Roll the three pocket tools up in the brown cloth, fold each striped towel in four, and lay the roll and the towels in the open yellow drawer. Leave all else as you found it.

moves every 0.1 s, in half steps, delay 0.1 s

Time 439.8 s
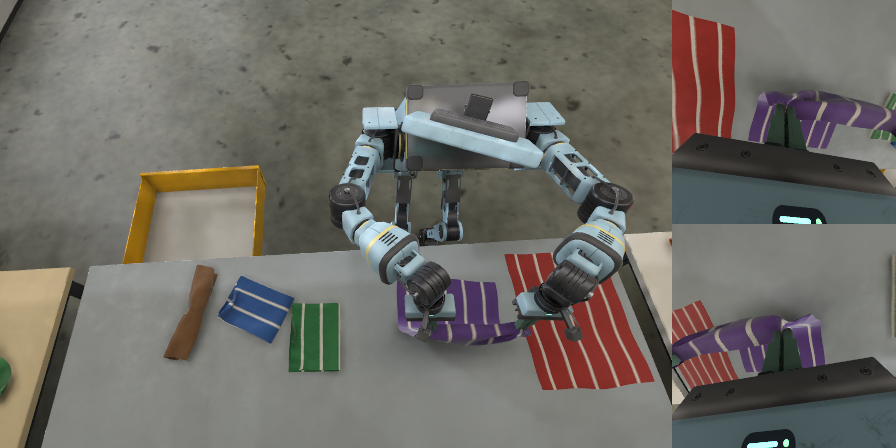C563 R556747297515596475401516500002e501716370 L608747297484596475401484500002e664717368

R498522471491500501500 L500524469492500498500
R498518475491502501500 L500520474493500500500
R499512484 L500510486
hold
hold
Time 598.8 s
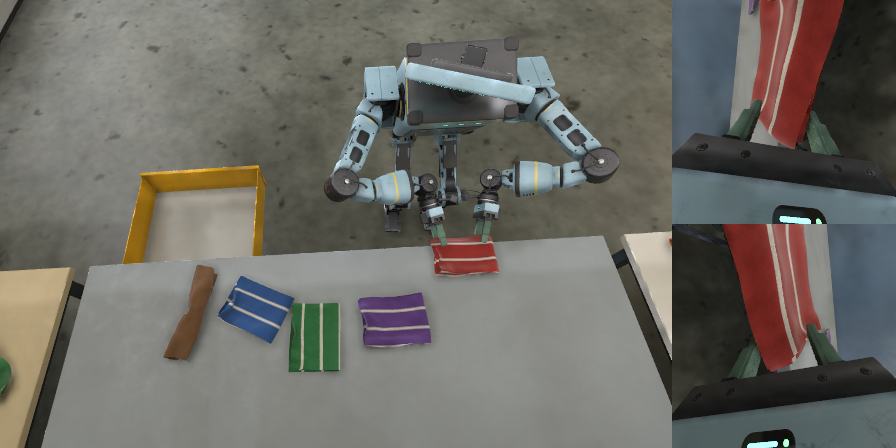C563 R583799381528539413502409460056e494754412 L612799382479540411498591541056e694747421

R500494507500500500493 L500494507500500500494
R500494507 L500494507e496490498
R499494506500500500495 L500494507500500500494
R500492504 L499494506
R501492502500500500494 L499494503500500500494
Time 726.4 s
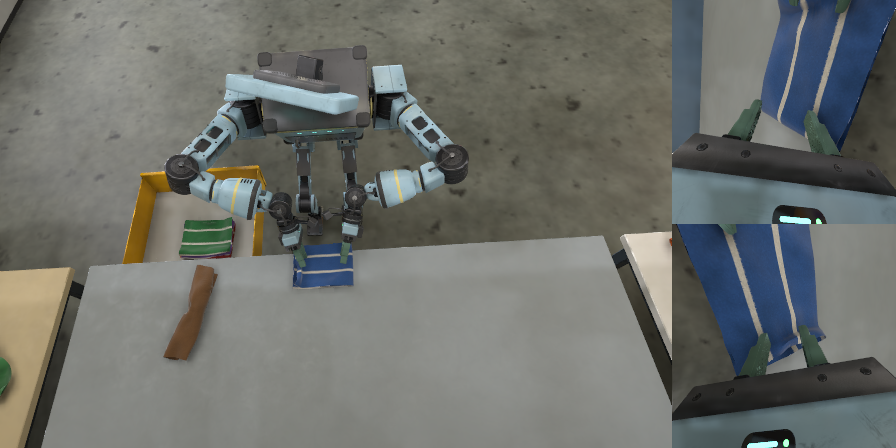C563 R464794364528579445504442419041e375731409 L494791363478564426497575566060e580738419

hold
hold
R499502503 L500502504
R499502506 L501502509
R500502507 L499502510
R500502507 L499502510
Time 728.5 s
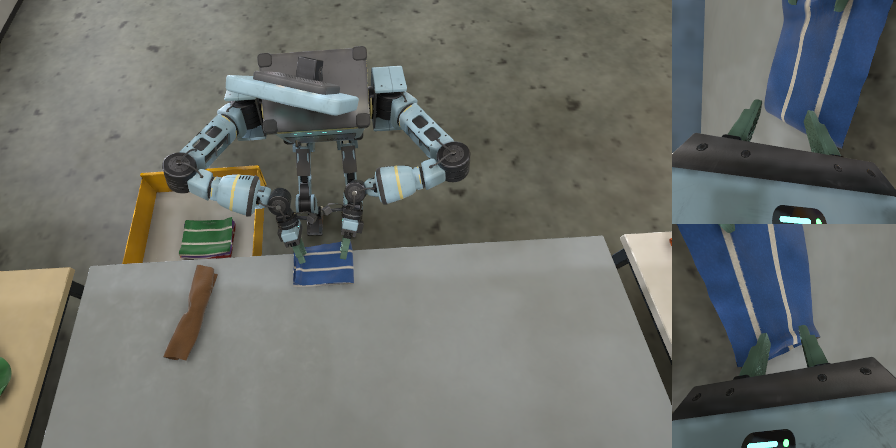C563 R464789367528579445504442419048e373728410 L494786366478564426497575566063e580735420

R492474521479500501512 L499482524497500499500
R491474534474500500500 L497484540
R491476546473500498508e486494509 L494488551496500500505
R490486551474500500500 L495496555493498500500
R492498552475500502507 L495504553490498499507e486504492
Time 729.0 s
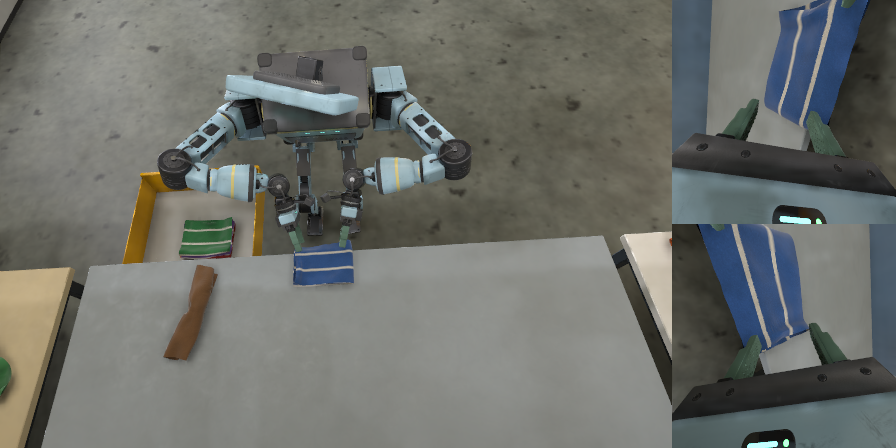C563 R461783376529564429504425434068e370727412 L493783378479561424496578563068e581734420

R496520550478502499500 L496520550486500497500
R498536546480500498503 L496534543485500498503
R499550529486500500500 L500550526486500500500
R501554506489500502504 L500554504488500500504
R500560493491500501500 L500560493492500498500e490540492
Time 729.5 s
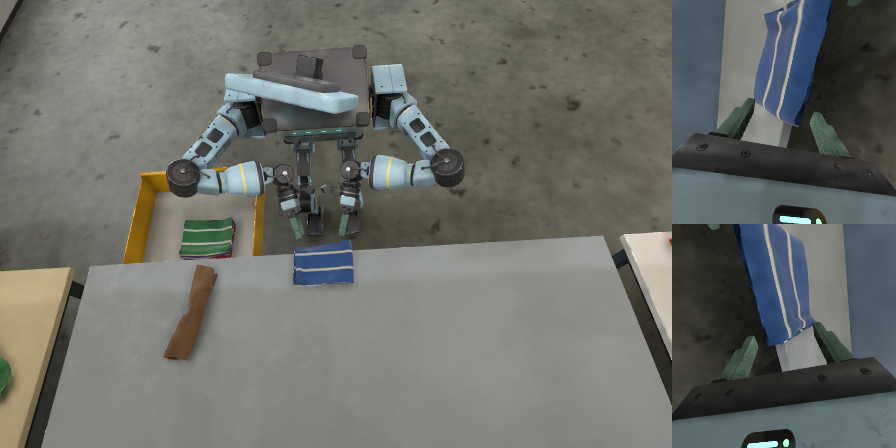C563 R461792385529552419503415447082e374739409 L493792386479551417497585553082e577743417

R501556490e508540495 L501556490494500499500
R499534494497500499500e505520497 L501534494
R499510498498500501500
hold
hold
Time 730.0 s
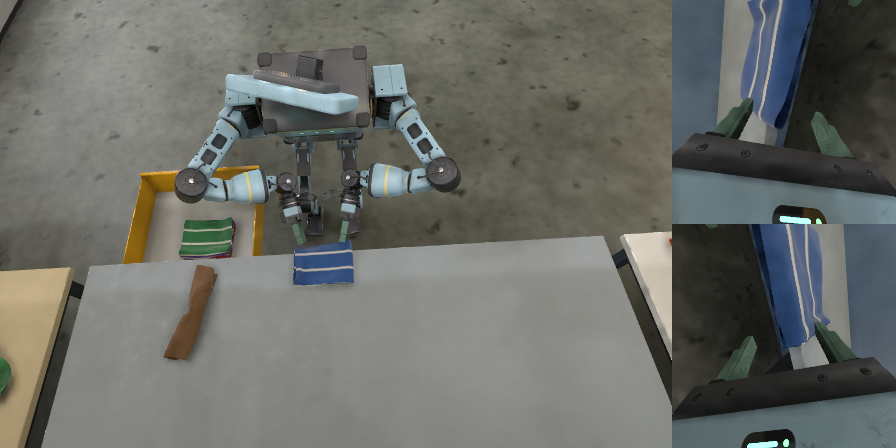C563 R461800384529549418503414449082e375744408 L493800385480549415497586551082e576748416

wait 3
L497500499
hold
L500500500
hold
hold
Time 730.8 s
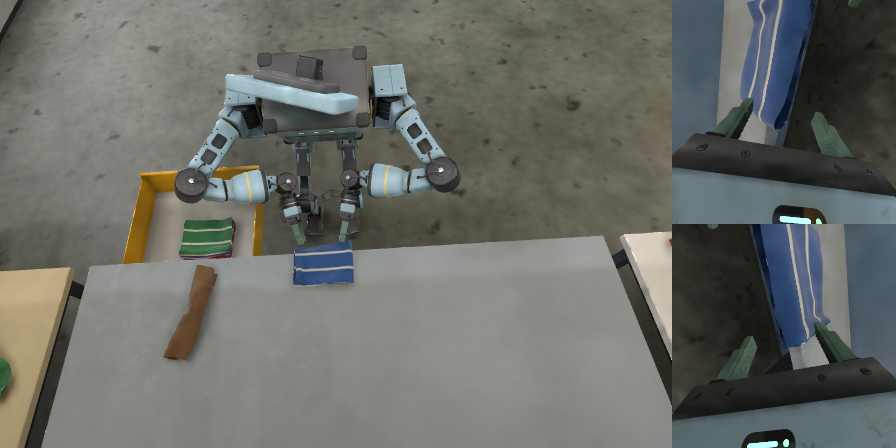C563 R461800384529549418503414449082e375744408 L493800385480549415497586551082e575748416

R500504486502500499503 L500502486500500500503
R501506471502500499506 L501506471502500499506
R502506461503500501500 L503508463503500501500
R501506460 L503506460503500501500
R502504458503500501500 L504504457503500501500
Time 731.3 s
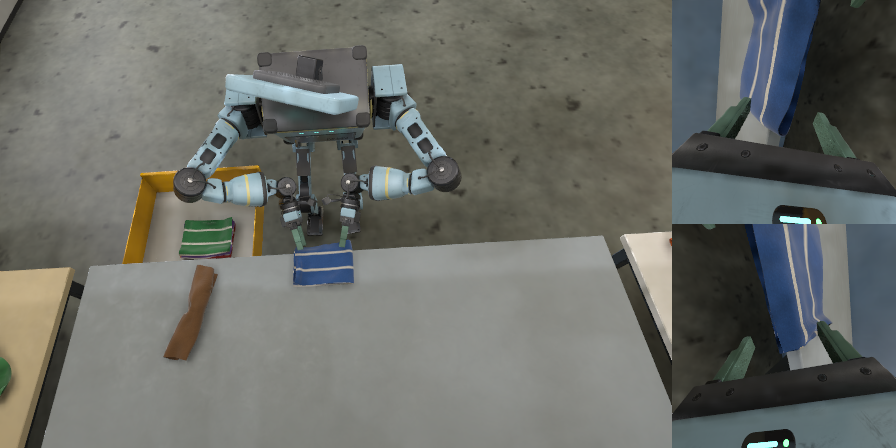C563 R461801378529550419503415448088e374744408 L493801378480550416497585552088e577747417

R501500460e500486500 L502502458503500501500e504484500
R501498464502500499500 L502500466503500501500
R500498474503500498495 L502496473502500499495
R500496486 L501496487
R501492497501500502492 L501492497500500500494
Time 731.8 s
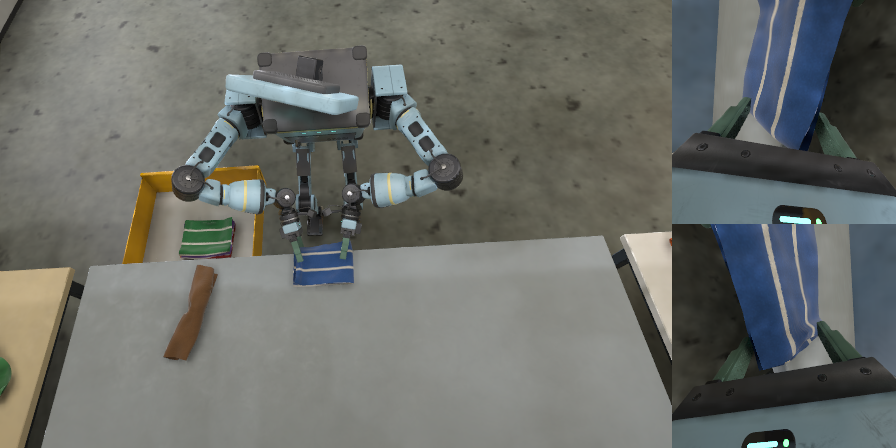C563 R461801369529552420502416446083e374741408 L494801369480552417497584554083e577745417

R500492504 L499492506
R501492509500500500496 L500492507500500500496
R500494512 L499494510
R500494514500500500495 L500494514500500500496
R500494514 L499494517
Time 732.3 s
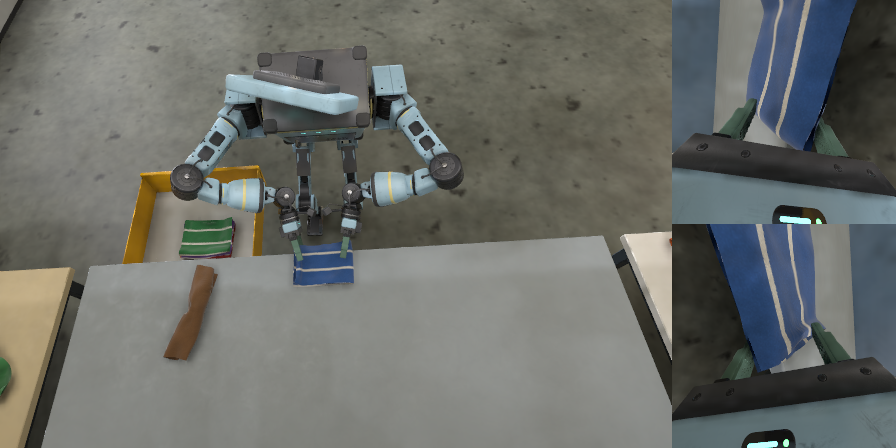C563 R461799370529553420503416446069e374740409 L494799371480552417497584554069e577744417

R500494514500500500494 L500496514500500500494
R500496514497500499500 L499496513
R500496512497500499495 L499496513497500499494
R499494510496500500500 L497494511496500500500
R499492510496500500494 L499492510496500500495
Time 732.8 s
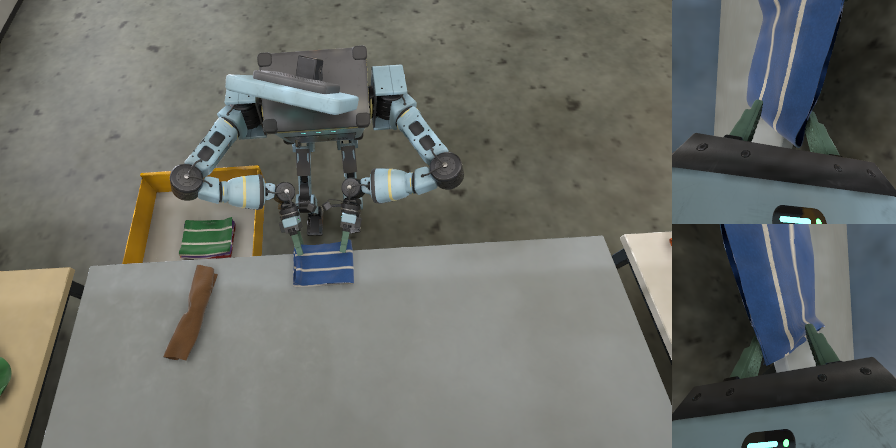C563 R461798374529551419503415447057e374741409 L493798375480551416497585553057e577744417

R501492509494500499500e503494498 L498490508493500500500
R500490507493500500495e503496498 L500488507493500500494
R500488504491500501500e503500498 L500488504493500500500
R499488503491500501496 L501488502493500500496
R500488500493500500500 L500488500492500498500
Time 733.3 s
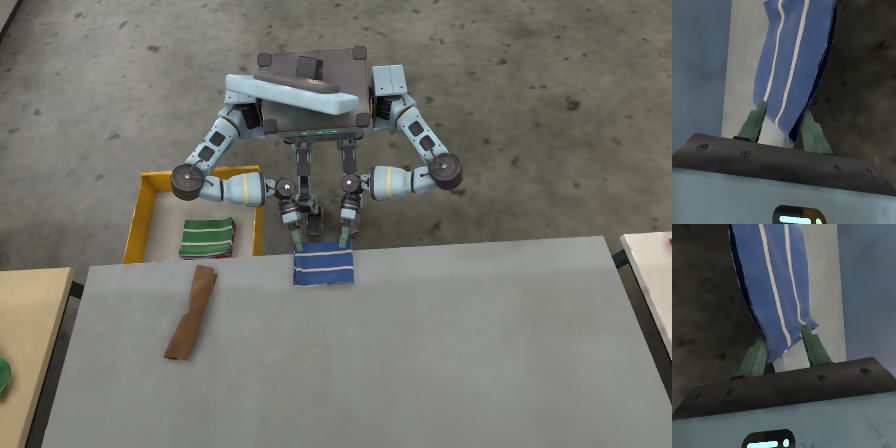C563 R461795376529546416503412453042e374740408 L493795377480546413497588547042e577745417

R499488498493500500497 L499488498490500499500
R500488496492500498500 L500488496491500501500
R501490494493500500500 L501490494493500500500
R501494497496500500500
L500498500500500500497
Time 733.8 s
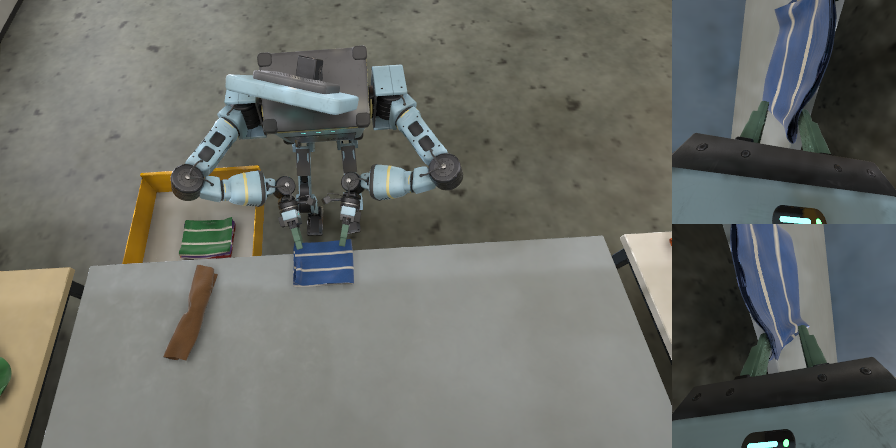C563 R461792375529540413502409459039e374741408 L493792376480539410498591541042e577745417

L500500500500500500500
hold
hold
hold
R500502500500500500492 L501504502500500500493e496492498
R501506502500500500484 L499506503500500500485e496496498
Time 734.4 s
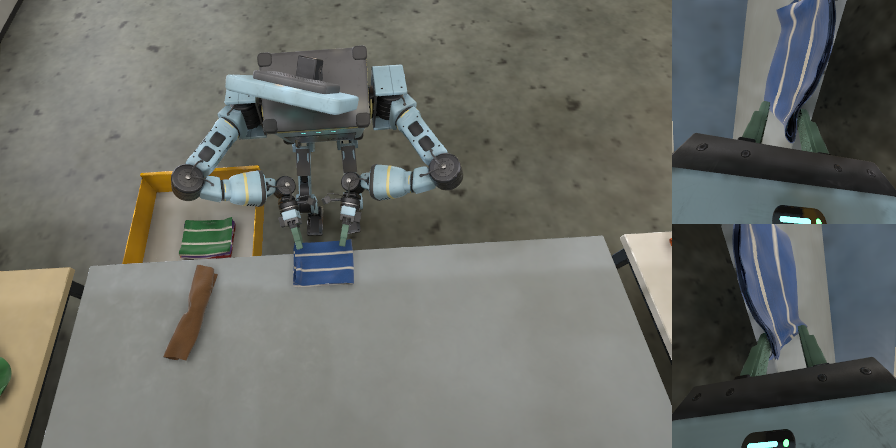C563 R461792375529540413502409459039e374741408 L493792376480539410498591541033e576744417

R499510503 L499508503
R499510503500500500492 L499510503500500500492
R500512504 L499512503
R500512504500500500493 L500512504500500500492
R499510503 L500510504
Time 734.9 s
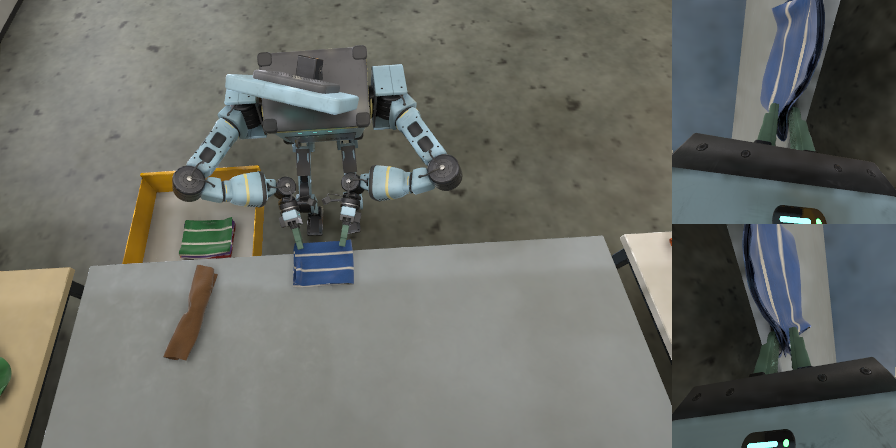C563 R461795376529540413502409459010e375743408 L493795377480539410498591541009e576746417

R499508503500500500495 L499508503500500500495
R499508503 L499506503
L499506503
hold
L500500500
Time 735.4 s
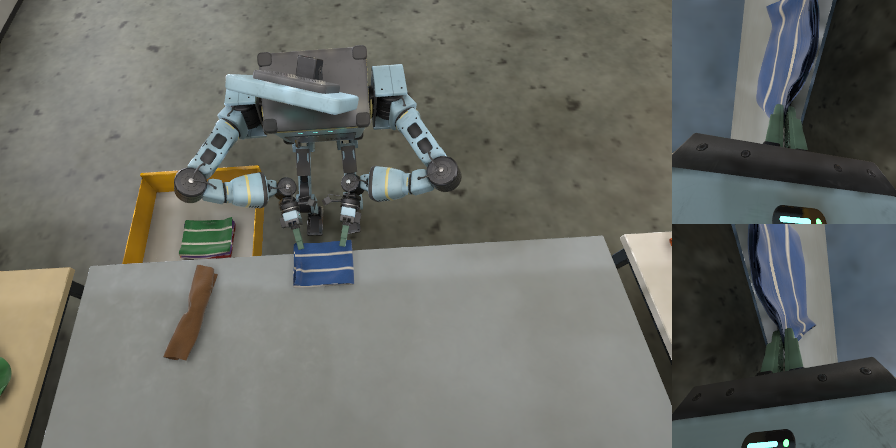C563 R461796377529540413502409459004e375744408 L493796378480539410498591540004e575748416

R501492497503500501500 L500490496504500500500
R500482493507500500500 L500480493507500500500
R500468488509500499500e493458504 L503468489510500501500
R501458487509500499500e490456506 L501460487510500501500
R501458487510500501500e491458508 L500460486510500501500
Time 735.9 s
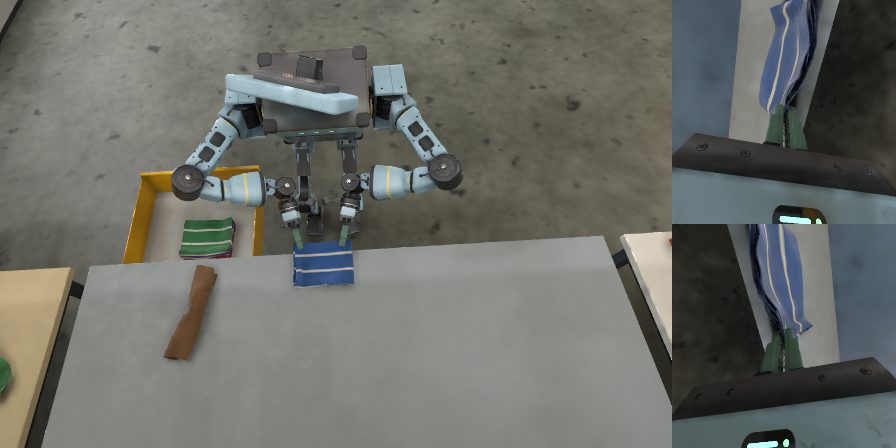C563 R461792375529544415502411455004e373737409 L493791376480544413498589545004e578741417

R501466487510500501500 L500466488507500500500
R500482493 L500482493506500501500
R501492497
hold
L500500500
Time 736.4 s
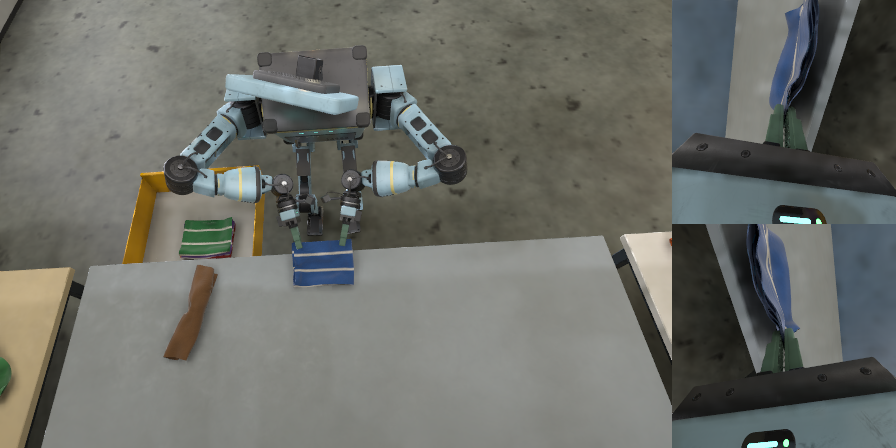C563 R461786373529548417503413450004e372733410 L493786374479548415497587550004e579737418

R499498498502500499500 L502498499502500499500
R499490491507500500500 L502488492507500500500
R501476483513500501500 L501476483514500500500e501466506
R502466477517500501500 L501466476517500501500e504454507
R501458476518500498500 L502460473517500501500
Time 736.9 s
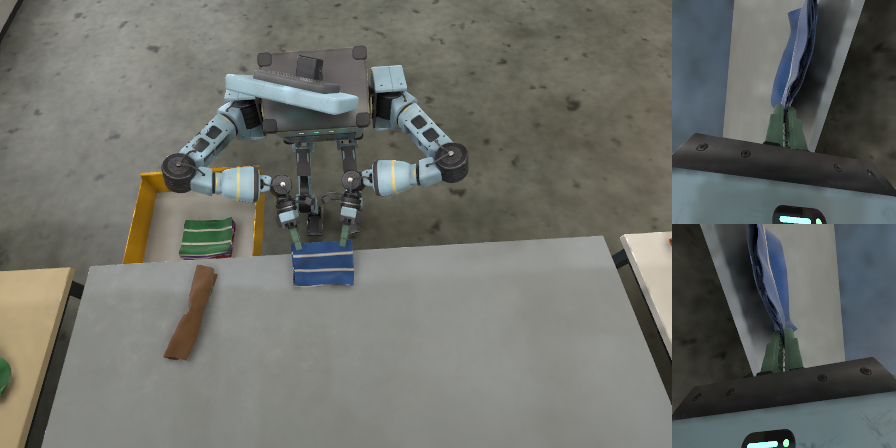C563 R461782370529553421503417445004e371727411 L494782371480554418497583555004e579731419

R500456474518500498500 L502458473517500501500
R502452473516500499500 L500454474517500501500
R503452475519500500500 L501456476519500500500
R501454478522500501500e507456512 L502456477522500501500
R501454478523500500500 L502456480523500502500
